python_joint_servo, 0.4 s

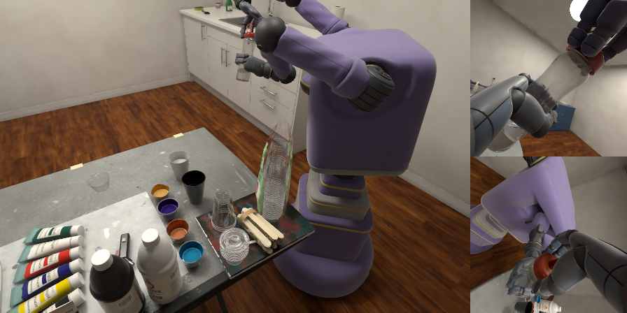R joints 133 24 -110 72 -10 92 55, 469 -74 1191, 10 49 -87, -95 29 6, 53, tips 17 5 106, 26 73 107, 7 73 107. L joints 123 -2 -123 120 -164 108 9, 507 -43 1099, 80 -56 -23, -59 -64 -48, 0, tips 17 -29 100, 26 -41 101, 7 -42 101. Torso joints 293. Camera 293 1022 1439, 17 -78 -61, -98 -21 1
right.servo_j([2.318, 0.414, -1.920, 1.256, -0.175, 1.598, 0.961])
right.gripper.move(0.053)
right.move_thumb(0.017, 0.005, 0.106)
right.move_index(0.026, 0.073, 0.107)
right.move_middle(0.007, 0.073, 0.107)
left.servo_j([2.155, -0.036, -2.142, 2.098, -2.866, 1.881, 0.153])
left.gripper.move(0.000)
left.move_thumb(0.017, -0.029, 0.100)
left.move_index(0.026, -0.041, 0.101)
left.move_middle(0.007, -0.042, 0.101)
torso.move(0.293)

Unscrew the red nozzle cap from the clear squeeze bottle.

right.gripper.move(0.044)
right.move_thumb(0.017, 0.011, 0.106)
right.move_index(0.026, 0.067, 0.107)
right.move_middle(0.007, 0.074, 0.107)
left.servo_j([2.156, -0.035, -2.141, 2.098, -2.865, 1.881, 0.151])
left.move_thumb(0.020, -0.062, 0.082)
left.move_index(0.026, -0.021, 0.087)
left.move_middle(0.007, -0.040, 0.102)
